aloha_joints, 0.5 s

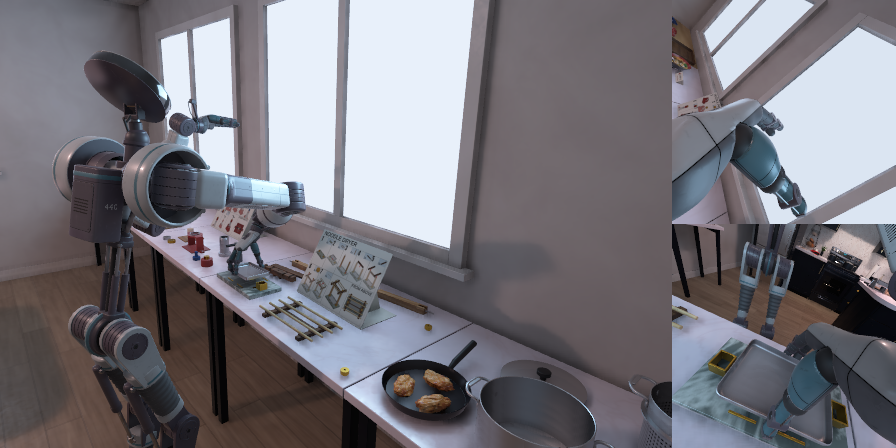R joints 91 8 -108 66 -58 87 75, 591 70 877, -7 -17 -98, -95 32 1, 115, tips 22 -12 152, 30 123 154, 6 124 155. L joints 58 26 -2 127 21 -82 102, 714 248 1508, 76 -64 -9, -65 -76 -3, 119, tips 21 13 152, 30 -130 154, 6 -130 154. Torso joints 547. Base. Camera -743 -1215 1577, 82 51 -26, 53 -85 3
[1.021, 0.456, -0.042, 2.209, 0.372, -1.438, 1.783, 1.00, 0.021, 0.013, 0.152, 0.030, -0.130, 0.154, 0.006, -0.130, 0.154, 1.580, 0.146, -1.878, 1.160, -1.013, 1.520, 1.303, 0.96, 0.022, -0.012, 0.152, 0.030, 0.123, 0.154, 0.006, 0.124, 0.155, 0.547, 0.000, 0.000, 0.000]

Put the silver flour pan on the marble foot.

[1.021, 0.455, -0.043, 2.209, 0.371, -1.439, 1.783, 1.00, 0.021, 0.013, 0.152, 0.030, -0.130, 0.154, 0.006, -0.130, 0.154, 1.572, 0.159, -1.873, 1.180, -1.025, 1.492, 1.285, 0.84, 0.022, 0.024, 0.158, 0.030, 0.101, 0.157, 0.006, 0.112, 0.155, 0.548, 0.000, 0.000, 0.000]
